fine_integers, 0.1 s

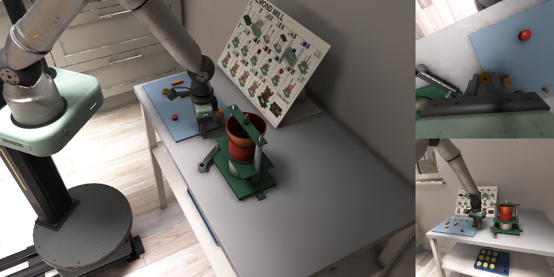R 504 171 23, 0 0 -100, -52 85 0, 27. Camera 821 -591 806, -26 66 -71, 93 36 -1
50382,17097,2344,-8517,30220,-72,2694

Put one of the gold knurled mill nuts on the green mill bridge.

50382,17098,2844,-8529,30212,-76,41
